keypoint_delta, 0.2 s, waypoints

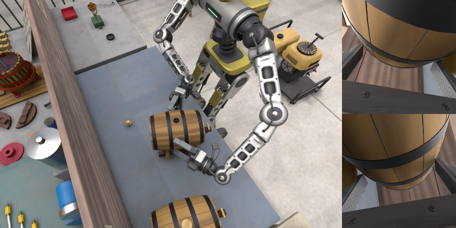R -14 765 442, -42 -1 -91, 1 -100 0, 110. L 11 764 289, -84 0 55, -1 100 -1, 110. Base. Camera 1708, -1 86 50, 100 1 0

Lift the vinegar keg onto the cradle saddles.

R502493488506496496506496501 L491501516506494514509494509
